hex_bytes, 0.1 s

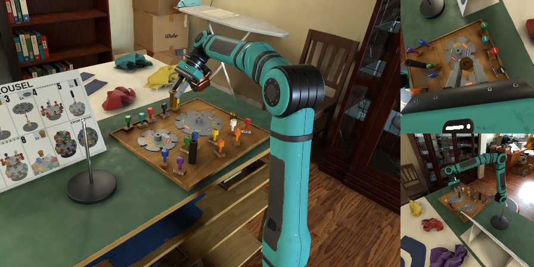R -59 538 1144, -51 77 -39, -61 0 79, 27. Camera 1523, 4 53 85, 100 -7 0

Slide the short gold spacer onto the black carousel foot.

94978C8758187F77E6FFF
